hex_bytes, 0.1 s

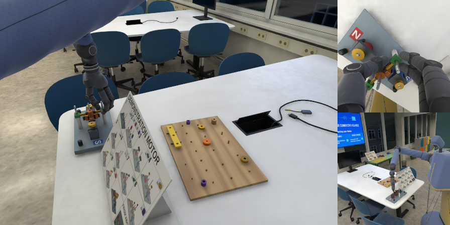R -305 543 849, 5 100 -2, 88 -5 -47, 23, tips 0 -23 176, 15 21 178, -15 23 178. Base. Camera 650, 0 56 83, 100 1 0

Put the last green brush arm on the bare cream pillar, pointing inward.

800800800800800800CEA800800800800800800800800800800800800
